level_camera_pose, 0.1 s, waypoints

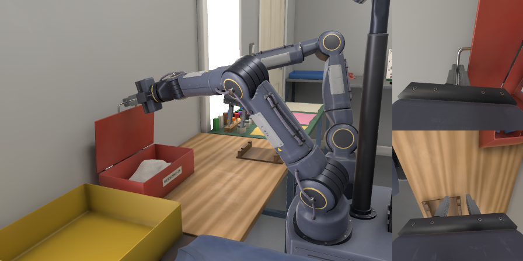R 144 378 1383, -12 99 7, -88 -14 45, 40. L -248 252 1246, -85 29 44, 25 96 -14, 7. Camera 560, -1 28 96, 100 4 0
R536595596488599507412486545040 L438563562415529544525596486007

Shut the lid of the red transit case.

R536595596487599507412485545040 L438562561414527544524596487004
